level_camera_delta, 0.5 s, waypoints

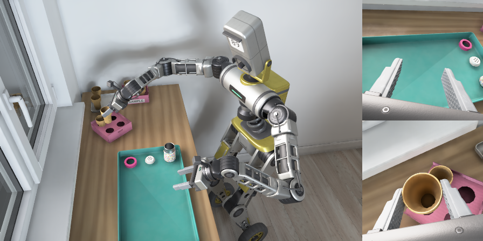R -371 986 1222, -71 70 6, 8 0 100, 53. L -10 925 744, -81 56 19, 23 0 97, 60. Base. Camera 1147, 0 65 76, 100 0 0

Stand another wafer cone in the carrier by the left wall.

R502533490500500500498 L499500500 B500500500
